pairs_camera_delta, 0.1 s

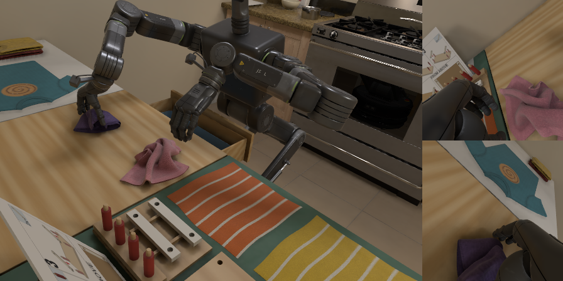R -395 -80 1083, -5 85 52, -79 -36 50, 96, tips 15 -12 123, 21 104 125, 4 106 125, -12 107 122, -28 103 103. L -72 -24 895, -15 87 48, 64 -29 72, 34, tips 15 -22 124, 21 -72 126, 4 -71 125, -13 -72 122, -28 -74 109. Base. Camera 739, 9 -84 -54

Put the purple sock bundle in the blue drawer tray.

R: position x=-2 y=+16 z=+10 rotation rx=+0.4 ry=+0.4 rz=+1.7 thumb thumb_x=+0 thumb_y=+0 thumb_z=+0 index index_x=+0 index_y=+1 index_z=+0 middle middle_x=+0 middle_y=+0 middle_z=+0 ring ring_x=+0 ring_y=-1 ring_z=+0 little little_x=+0 little_y=+1 little_z=-1 | L: position x=+0 y=+0 z=+0 grip=+1 thumb thumb_x=+0 thumb_y=+1 thumb_z=+0 index index_x=+0 index_y=+0 index_z=+0 middle middle_x=+0 middle_y=+0 middle_z=+0 ring ring_x=+0 ring_y=+0 ring_z=+0 little little_x=+1 little_y=+0 little_z=+0 | base forward=+0 left=+0 turn_left=+0.0
